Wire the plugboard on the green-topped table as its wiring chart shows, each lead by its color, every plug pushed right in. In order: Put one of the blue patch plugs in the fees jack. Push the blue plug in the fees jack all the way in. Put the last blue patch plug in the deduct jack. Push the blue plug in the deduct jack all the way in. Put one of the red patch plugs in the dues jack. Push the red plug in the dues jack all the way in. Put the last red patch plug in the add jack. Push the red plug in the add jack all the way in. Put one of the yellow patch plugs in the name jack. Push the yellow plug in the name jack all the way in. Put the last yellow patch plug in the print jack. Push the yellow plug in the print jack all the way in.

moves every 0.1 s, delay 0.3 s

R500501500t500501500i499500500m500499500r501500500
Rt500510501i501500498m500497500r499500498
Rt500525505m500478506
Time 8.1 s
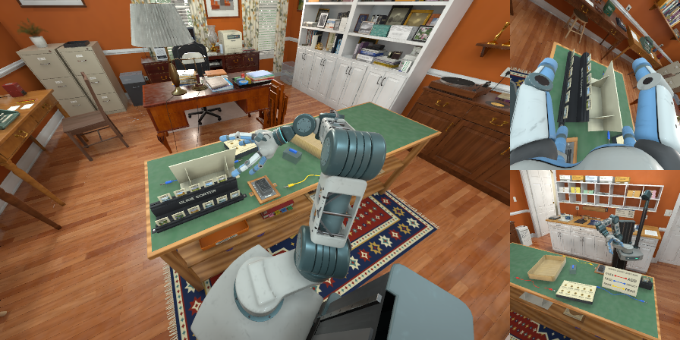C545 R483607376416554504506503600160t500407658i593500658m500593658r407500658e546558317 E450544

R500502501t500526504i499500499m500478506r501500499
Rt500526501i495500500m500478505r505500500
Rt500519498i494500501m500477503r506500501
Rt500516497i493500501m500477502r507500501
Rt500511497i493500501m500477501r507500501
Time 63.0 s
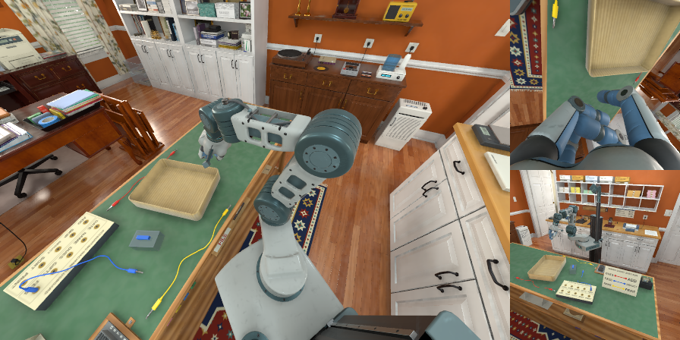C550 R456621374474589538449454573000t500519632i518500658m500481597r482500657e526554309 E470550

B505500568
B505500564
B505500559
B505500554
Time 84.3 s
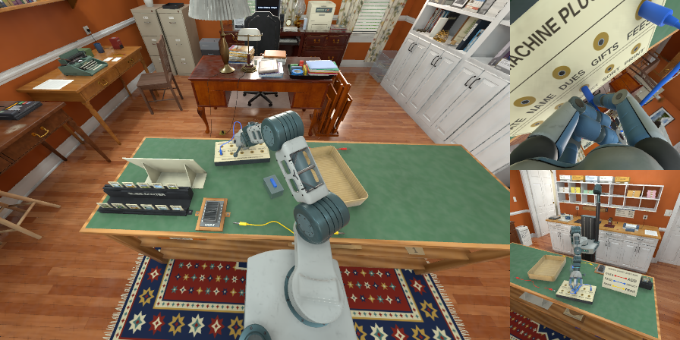C551 R477670443476567570478426563000t500521630i509500656m500481596r490500656e518580349 E501551

R501501499
hold
hold
Ri509500500r491500500
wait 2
Ri509500499r491500499
Ri510500501r491500501
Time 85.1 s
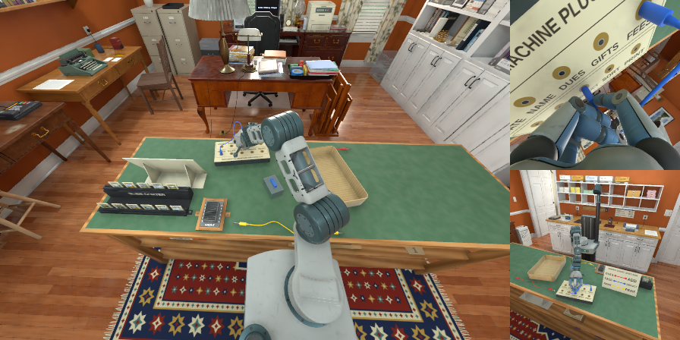C551 R477670444476567570478426563000t500521630i510500656m500481596r489500656e517580349 E501551

Ri507500501r494500501
hold
Ri501500501r500500501
Ri500500501
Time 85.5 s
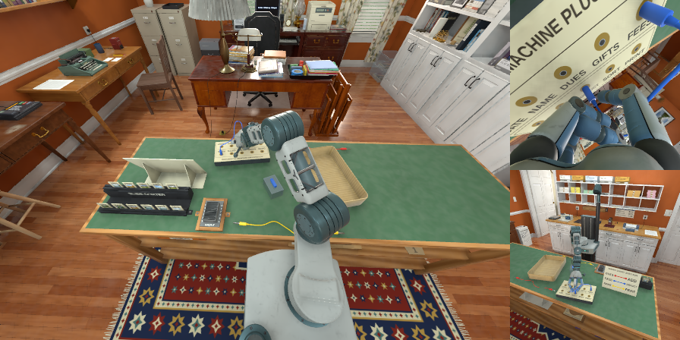C551 R478670443476567570478426563000t500521630i522500656m500481596r477500656e517580349 E501551

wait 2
R503497492
R506491483
R508480477
R508470478
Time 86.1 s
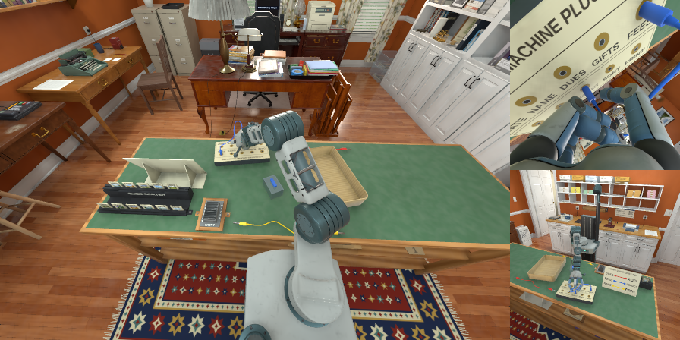C551 R478670443476567570478426563000t500521630i524500658m500481596r476500657e518579348 E501551

R508457483499501501500
R508451489497503503500
R515463498492510509500
R523483504487517514500
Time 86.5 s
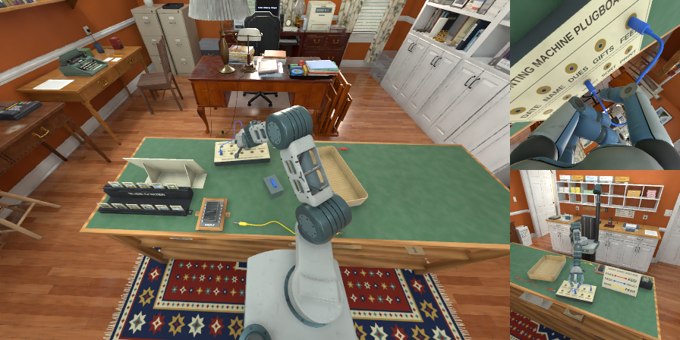C551 R480662435476567571478425563000t500521630i524500658m500481596r476500657e521572342 E501551

R527499509485520517500
R527507510485521518500
R526510510485521518500e517506511
R526512509486521517500e517508512
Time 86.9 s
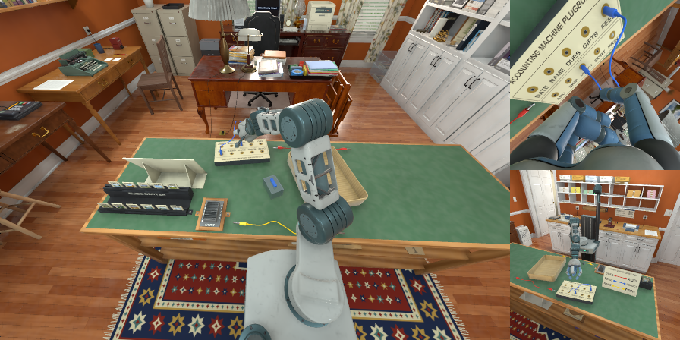C551 R488647434477572566501433574000t500521630i524500658m500481596r476500657e530564336 E501551

R526511509486522517500
R525511508486522517500
R525512508486522517500
R526512507486522517500
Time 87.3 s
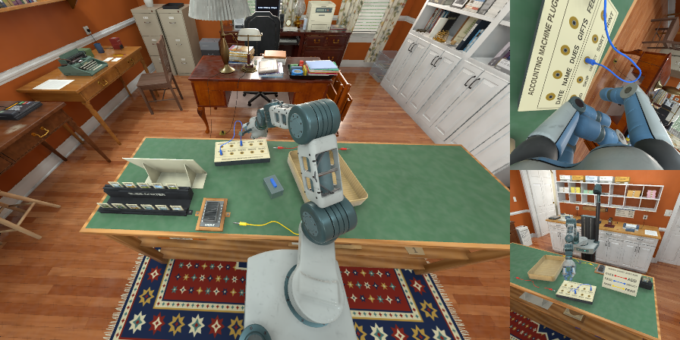C551 R498651437477579557539454580000t500521630i524500658m500481596r476500657e536567341 E501551

R526512507486522517500
R526512507486522517500
R526512507486522516500
R527512506486523516500
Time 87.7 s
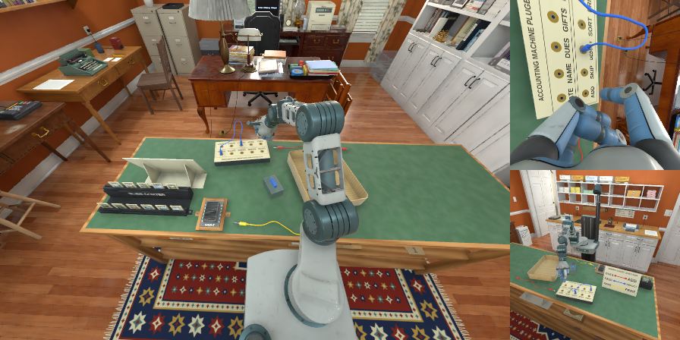C551 R507655440475583549568479570000t500521630i524500658m500481596r476500657e540570346 E501551

R526512505486523516500
R527512505486523515500
R528512505486524515500
R527513505487524515500
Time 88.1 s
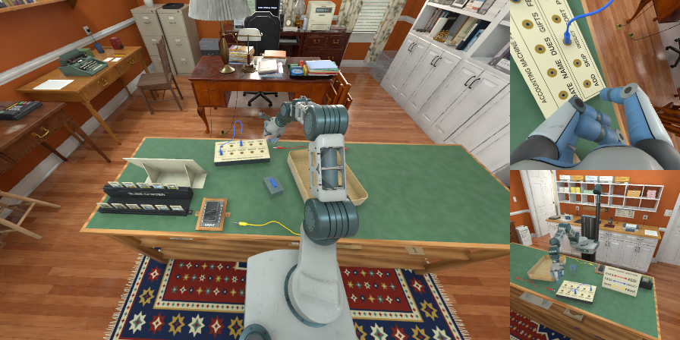C551 R519660443468586540590514541000t500521630i524500658m500481596r476500657e550577353 E501551

R528513504487524514500
R528513503487524514500
R529514502486524514500
R529515502486523514500
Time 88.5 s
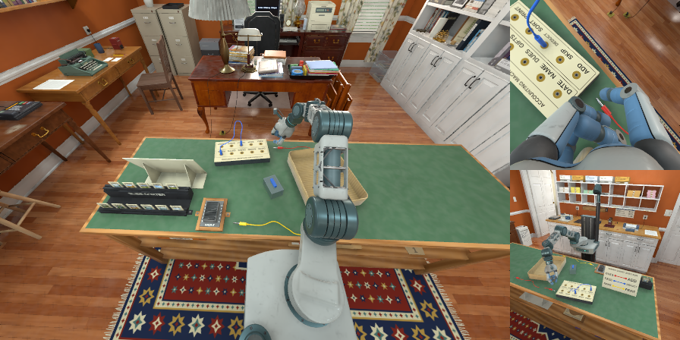C551 R529664444463586535593536509000t500521630i524500658m500481596r476500657e556583356 E501551

R526516502488520512500
R521517501490516510500
R512518500494510506500
R505519500
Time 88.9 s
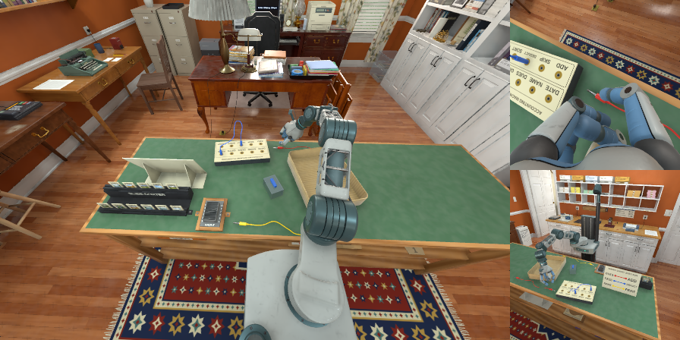C551 R542670445457585531578552466000t500521630i524500658m500481596r476500657e567596360 E501551

R500513500
hold
R500501500
hold
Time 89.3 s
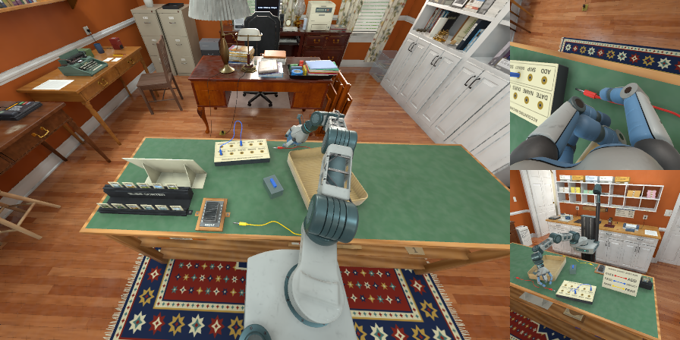C551 R547676445455584530570554453000t500521630i524500658m500481596r476500657e570603361 E501551

hold
R491504501
R483508502500499500500
R478512502
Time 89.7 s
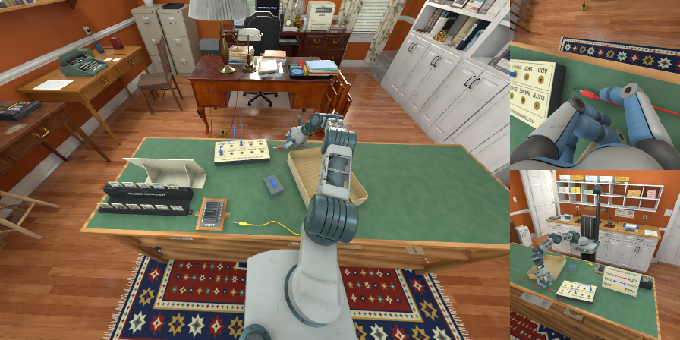C551 R547678445455584530570554453000t500521630i524500658m500481596r476500657e570603362 E501551

R482514503500499500500
R489516501
R496516501
R500510500
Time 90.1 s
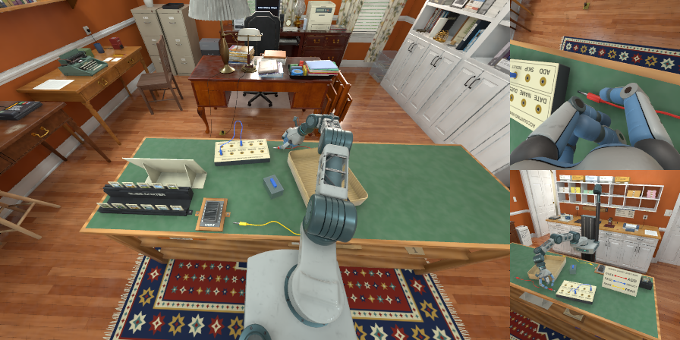C551 R541680446454584530570554454000t500521630i524500658m500481596r476500657e567604363 E501551

hold
hold
hold
hold
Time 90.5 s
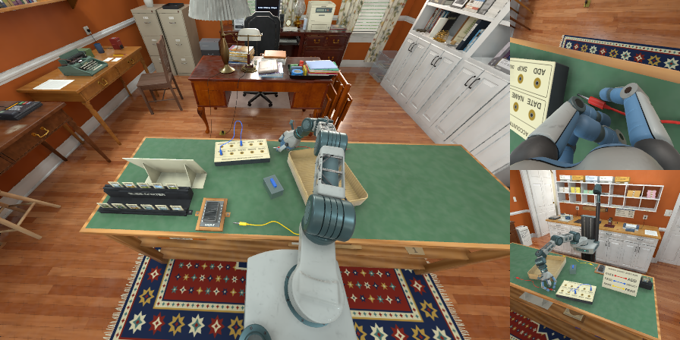C551 R538685446454584529571555455000t500521630i524500657m500481596r476500657e565607364 E501551

hold
R501501500r501500500
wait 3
Ri491500501r509500501
hold
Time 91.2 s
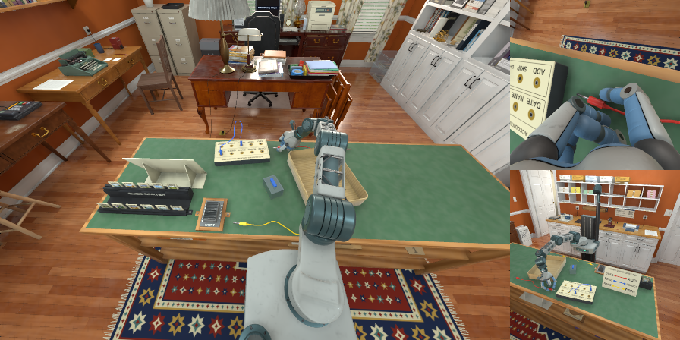C551 R538685446454584529570555455000t500521630i524500657m500481596r476500657e565607364 E501551

Ri491500500r509500500
Ri491500500r509500500
Ri491500499r511500498
Ri489500498r512500497
Ri488500495r512500494
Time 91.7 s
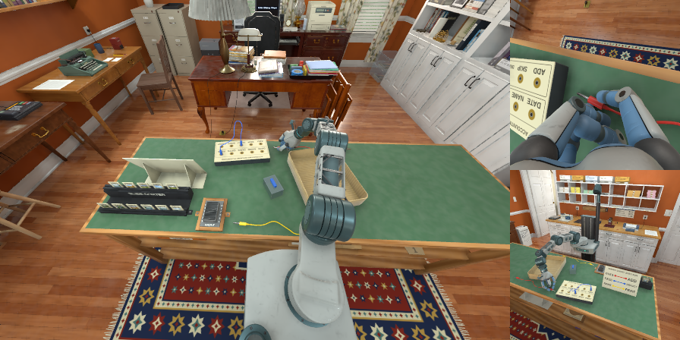C551 R538685446454584529571555455000t500521630i516500659m500481596r485500659e565606364 E501551

Ri490500494r507500495
Ri496500496r501500497
Ri500500498r497500499
Ri502500498r497500499
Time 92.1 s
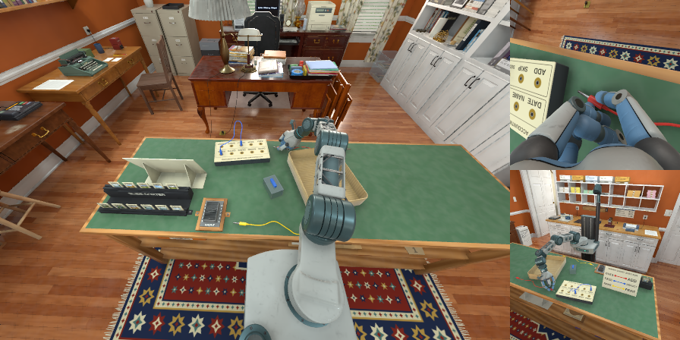C551 R539685447454584530571555455000t500521630i514500660m500481596r486500660e565606364 E501551

Ri501500498r499500498
Ri500500497r501500497
Ri498500498r504500497
R499501497499497498500i496500499r504500499
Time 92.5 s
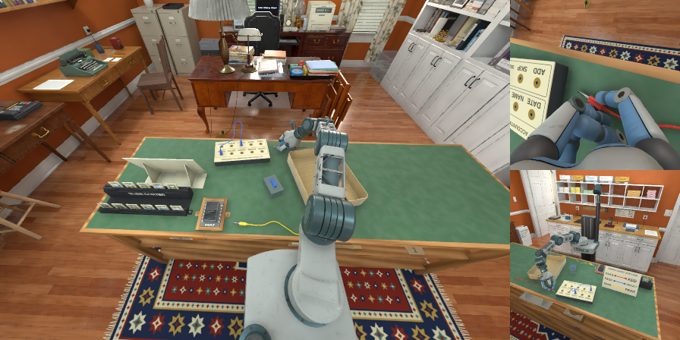C551 R538685446454584529570555455000t500521630i515500658m500481596r484500658e565607364 E501551

R498500491497493495500i497500501r503500501
R496500485496489492500i494500501r506500501
R496501481495486489500i492500500r508500500
R496501480495484488500i493500500r507500500
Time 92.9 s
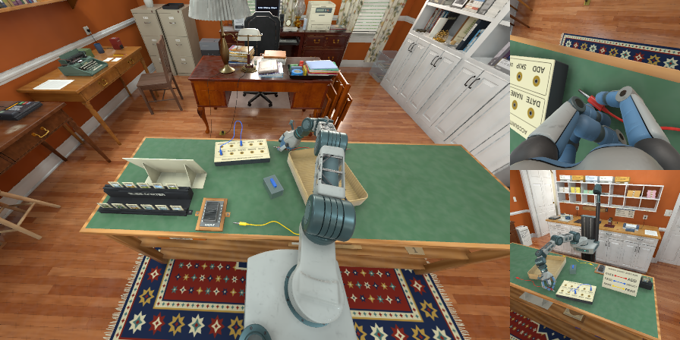C551 R538685445455585527573553456000t500521630i515500656m500481596r486500656e565607364 E501551

R496502481495483488500
R496503483496483489500i493500496r504500497
R495504485496482489500i496500497r499500498
R495504486497482490500
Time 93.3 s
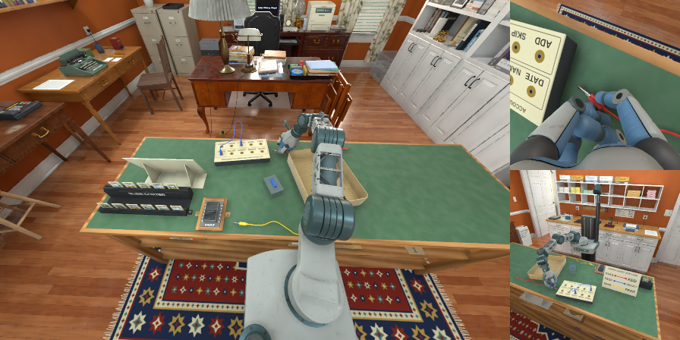C551 R537685438464592514587539470000t500521630i514500660m500481596r488500659e561603364 E501551

R495503488498482490500
R496503488499481491500i501500499e489493498
R495503490500481491500i503500499r502500499
R496503491500481492500i504500499r503500498
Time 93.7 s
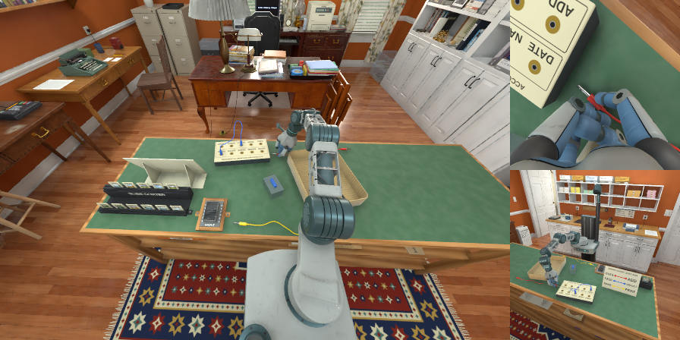C551 R536685432476597503597525492000t500521630i513500658m500481596r485500658e555600364 E501551

R494502490500480493500i502500498r503500497
R494501490501480494500i500500499
R495501489502480494500i497500499r501500499
R495501487502480495500
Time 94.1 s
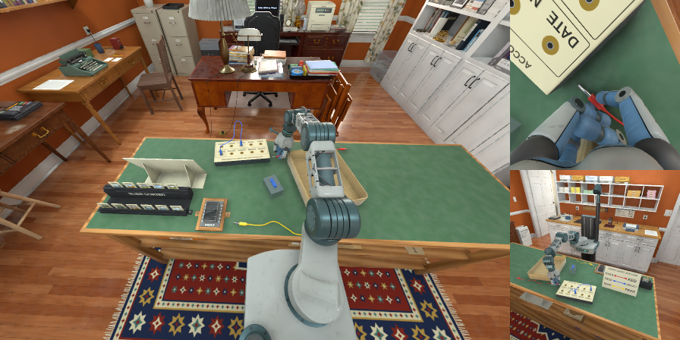C551 R535685428487599498597513519000t500521630i516500657m500481596r487500657e551597363 E501551

R495501484501480497500
R496501479500481499500
R498501472499484501500
R496501467497487504500
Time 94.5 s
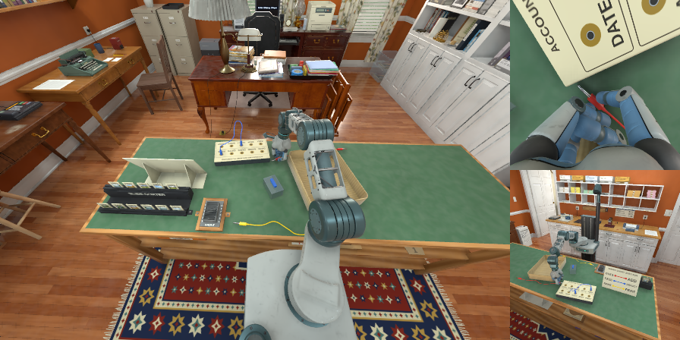C551 R533685423495600498588505546000t500521630i516500657m500481596r487500656e547592360 E501551

R495501466494492507500e514488488
R488501471493496508500
R479501479492498509500
R470501487493500508500
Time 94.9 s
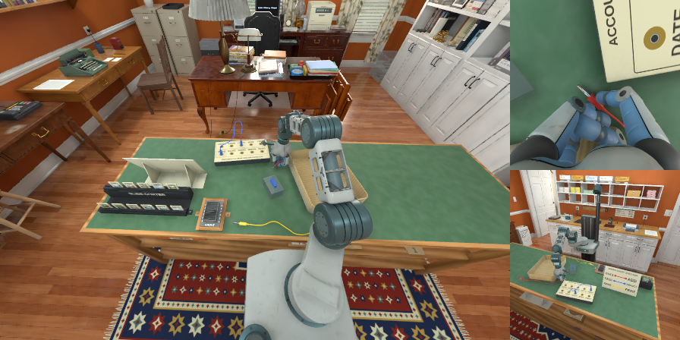C551 R531685411493600494576509564000t500521630i516500657m500481596r487500656e548585355 E501551

R467502492493502507500
R465501494494503506500
R465501495496504505500
R465502494496506505500
